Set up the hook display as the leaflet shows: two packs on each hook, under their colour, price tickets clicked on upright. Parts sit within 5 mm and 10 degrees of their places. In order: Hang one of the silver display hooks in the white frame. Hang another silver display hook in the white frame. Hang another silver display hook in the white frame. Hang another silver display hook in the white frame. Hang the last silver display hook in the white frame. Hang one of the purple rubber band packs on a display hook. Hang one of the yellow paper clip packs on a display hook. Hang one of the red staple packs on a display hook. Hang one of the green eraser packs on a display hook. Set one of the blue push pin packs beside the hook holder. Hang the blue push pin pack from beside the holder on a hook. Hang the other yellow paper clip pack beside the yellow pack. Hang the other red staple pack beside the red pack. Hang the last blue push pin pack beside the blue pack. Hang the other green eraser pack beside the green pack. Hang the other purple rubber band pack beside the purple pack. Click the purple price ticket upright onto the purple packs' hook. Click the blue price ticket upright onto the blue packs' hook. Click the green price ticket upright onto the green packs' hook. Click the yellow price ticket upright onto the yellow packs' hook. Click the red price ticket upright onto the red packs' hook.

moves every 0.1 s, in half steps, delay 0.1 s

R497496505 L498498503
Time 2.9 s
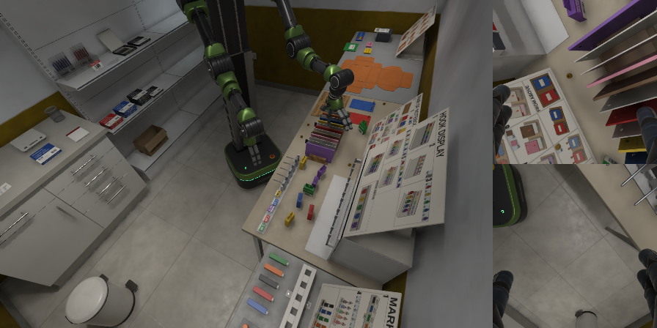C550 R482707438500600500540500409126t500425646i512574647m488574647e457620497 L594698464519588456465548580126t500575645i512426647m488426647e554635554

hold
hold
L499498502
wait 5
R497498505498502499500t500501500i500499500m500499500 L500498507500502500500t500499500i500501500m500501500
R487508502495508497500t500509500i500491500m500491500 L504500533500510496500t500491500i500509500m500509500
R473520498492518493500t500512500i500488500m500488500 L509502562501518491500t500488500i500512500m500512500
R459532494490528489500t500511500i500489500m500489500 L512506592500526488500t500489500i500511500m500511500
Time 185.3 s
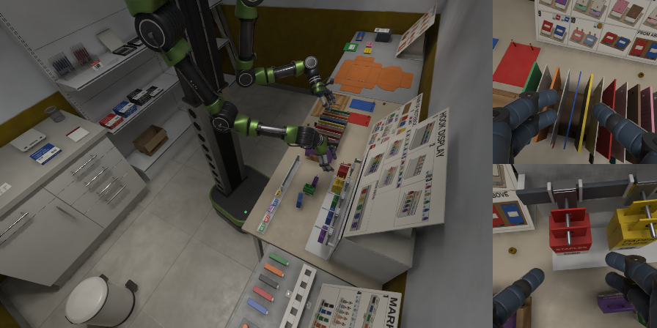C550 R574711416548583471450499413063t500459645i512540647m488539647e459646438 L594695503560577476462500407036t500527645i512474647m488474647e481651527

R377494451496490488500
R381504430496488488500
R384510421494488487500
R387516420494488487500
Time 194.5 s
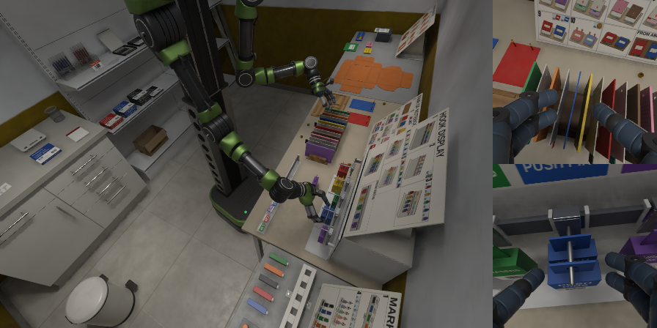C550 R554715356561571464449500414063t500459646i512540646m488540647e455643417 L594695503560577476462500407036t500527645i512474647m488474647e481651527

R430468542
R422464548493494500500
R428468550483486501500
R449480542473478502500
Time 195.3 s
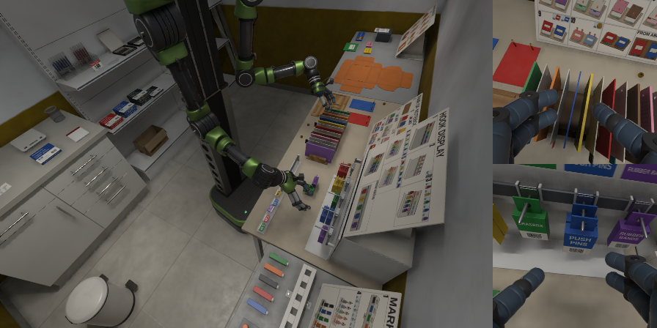C550 R539709367566564460464481409063t500459646i512540646m488540647e437651434 L594695503560577476462500407036t500527645i512474647m488474647e481651527

R501504517462470505500
R502504515463470503500
R502504515463470503500
R502504515463468503500
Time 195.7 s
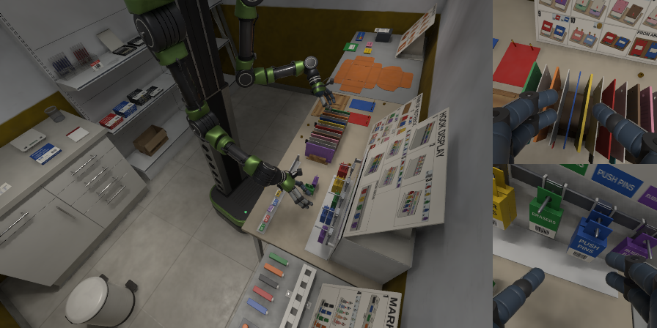C550 R540710370571557459481459411063t500459646i512540646m488540647e436651435 L594695503560577476462500407036t500527645i512474647m488474647e481651527

R502504515463468503500
R502504513465468504500
R502504513465466504500
R502504513467466504500
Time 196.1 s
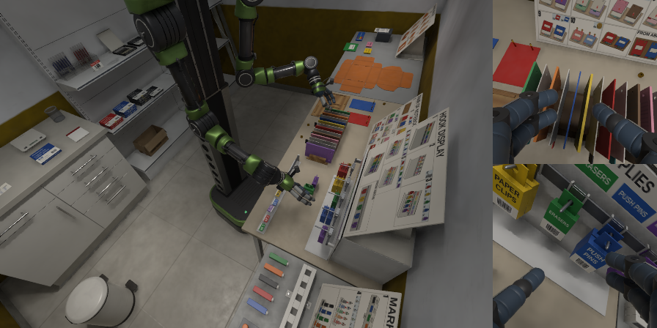C550 R541711372578550461498441419063t500459646i512540646m488540647e436651436 L594695503560577476462500407036t500527645i512474647m488474647e481651527

R502504513467466504500
R502504513467466504500
R502504513466464505500
R502504513466464505500
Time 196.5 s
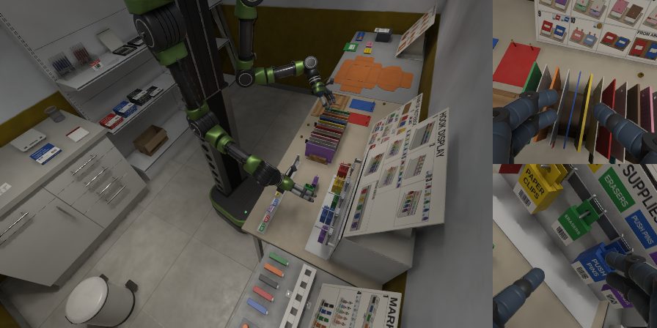C550 R542711374584545469515426434063t500459646i512540646m488540647e436651437 L594695503560577476462500407036t500527645i512474647m488474647e481651527

R502504513468464506500
R503502514469464505500
R503502514469464505500
R503502511469464505500
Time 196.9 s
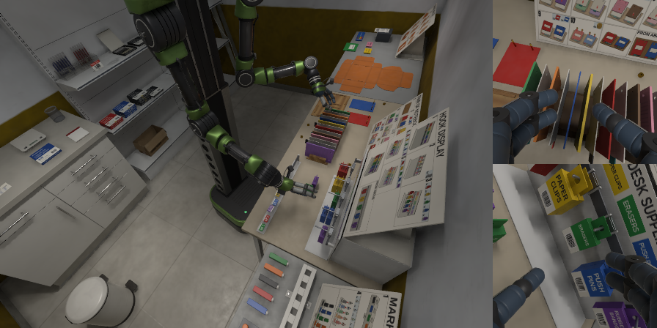C550 R542712377588543479529416454063t500459646i512540646m488540647e436651436 L594695503560577476462500407036t500527645i512474647m488474647e481651527

R503502511469464505500
R503502511471462506500
R503502511470462507500
R503502511471462508500
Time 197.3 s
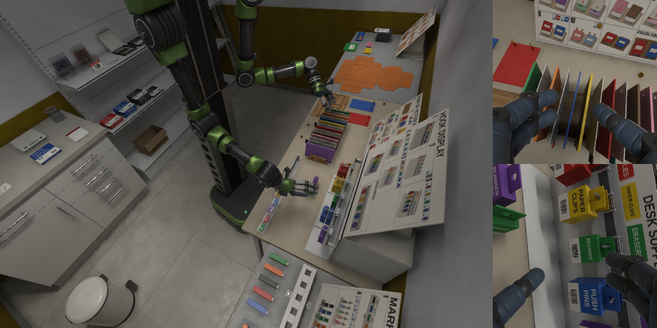C550 R543713379590543491540411477063t500459646i512540646m488540647e437651435 L594695503560577476462500407036t500527645i512474647m488474647e481651527

R503502511471462508500
R504502512473462507500
R503502514473462507500
R504502512473462507500
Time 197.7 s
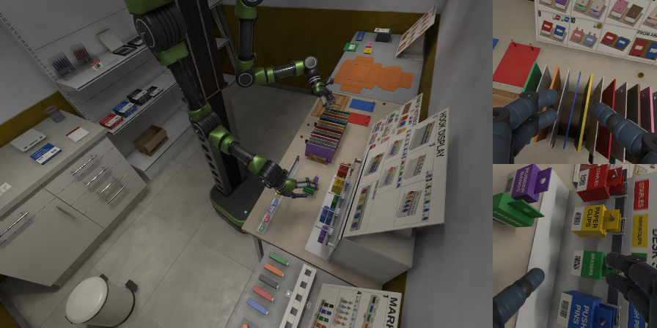C550 R544713381589546504546411502063t500459646i512540646m488540647e439651434 L594695503560577476462500407036t500527645i512474647m488474647e481651527

R503502511471462508500
R503502511471460508500
R504502512471460508500
R504500512473460509500
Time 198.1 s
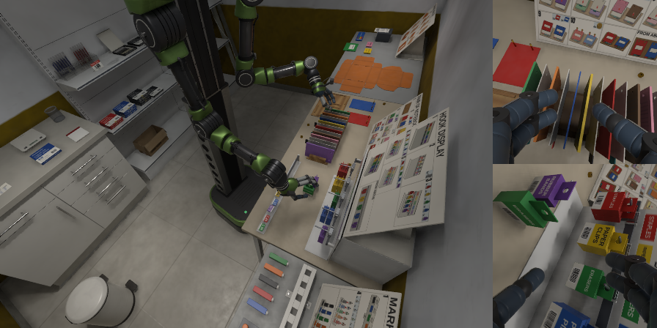C550 R545714383584552516547416527063t500459646i512540646m488540647e441650433 L594695503560577476462500407036t500527645i512474647m488474647e481651527

R504500512473462509500
R504500512475462511500
R504502512475462511500
R504502512475460511500
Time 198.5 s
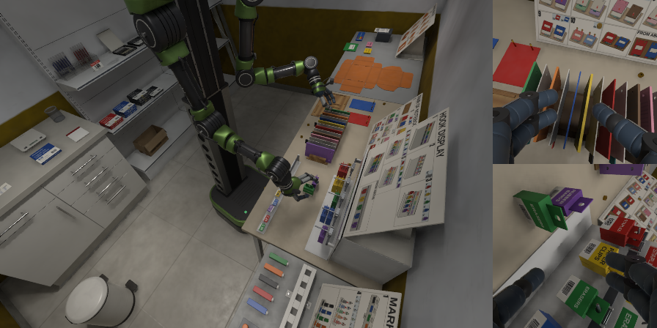C550 R546715385576560526543424550063t500459646i512540646m488540647e444649432 L594695503560577476462500407036t500527645i512474647m488474647e481651527

R504502512475460511500
R506500513475460511500
R506500513474460512500
R503500511479468511500
